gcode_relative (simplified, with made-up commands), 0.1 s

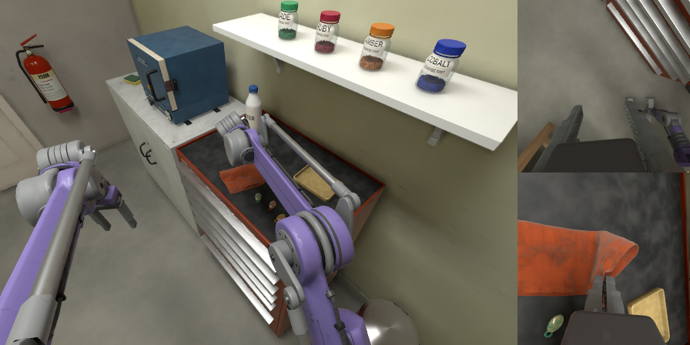R 698 -7 987, 38 -30 -87, 37 -82 44, 2. L 395 357 1043, 5 1 -100, 10 -99 0, 55. Camera 37 -1 1603, 69 -1 -72, -2 -100 0

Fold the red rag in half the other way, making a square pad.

T1 G91 G1 X-5.4 Y12.7 Z-4.6 A-3.8 B-1.9 C0.1 S0.0
